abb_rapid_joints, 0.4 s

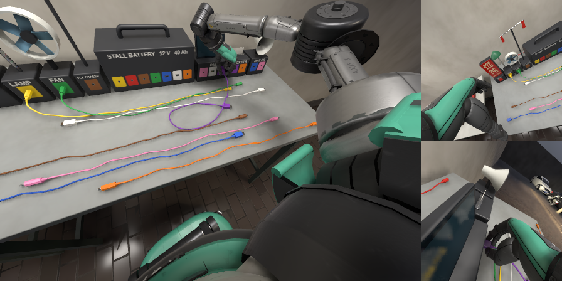R joints 113 47 -113 69 -112 101 -48, 598 -459 53, 9 -10 -99, -35 -93 6, 10, tips 14 36 124, 24 63 126, 7 59 124, -10 43 57, -22 41 51. L joints 139 59 -65 102 95 -114 44, 411 258 439, 0 0 -100, -100 0 0, 96, tips 15 12 123, 21 -106 124, 4 -106 125, -13 -107 122, -28 -104 102. Torso joints 177. Base. Head -34 46. Camera 154 -46 389, 41 -39 -82, -55 -82 12
T_ROB_R: MoveAbsJ [113.0,46.7,-113.4,68.6,-111.8,100.7,-47.9], vmax, fine, tool0;
T_ROB_R: g_MoveTo 9.5;
T_ROB_R: Set_thumb [14.0,36.1,123.8];
T_ROB_R: Set_index [23.9,62.6,125.8];
T_ROB_R: Set_middle [6.7,58.7,124.5];
T_ROB_R: Set_ring [-9.8,42.5,57.0];
T_ROB_R: Set_little [-21.9,41.3,51.1];
T_ROB_L: MoveAbsJ [139.0,59.1,-64.9,101.6,95.2,-114.5,43.6], vmax, fine, tool0;
T_ROB_L: g_MoveTo 96.0;
T_ROB_L: Set_thumb [15.0,12.0,123.1];
T_ROB_L: Set_index [21.1,-105.7,124.2];
T_ROB_L: Set_middle [4.0,-106.2,125.3];
T_ROB_L: Set_ring [-12.5,-106.9,121.5];
T_ROB_L: Set_little [-28.1,-104.4,102.2];
Set_torso [177.4];
Set_base [0.0,0.0,0.0];
Set_head [-34.4,45.9];

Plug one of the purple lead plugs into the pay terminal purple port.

T_ROB_R: MoveAbsJ [116.9,48.9,-115.5,73.9,-110.4,102.3,-46.6], vmax, fine, tool0;
T_ROB_R: g_MoveTo 25.5;
T_ROB_R: Set_thumb [15.0,26.2,124.8];
T_ROB_R: Set_index [23.7,65.4,125.8];
T_ROB_R: Set_middle [6.6,66.8,125.4];
T_ROB_R: Set_ring [-9.9,41.0,63.5];
T_ROB_R: Set_little [-21.3,39.3,57.2];
T_ROB_L: MoveAbsJ [139.0,59.0,-64.9,101.6,95.1,-114.5,43.6], vmax, fine, tool0;
Set_base [-0.2,0.2,0.0];
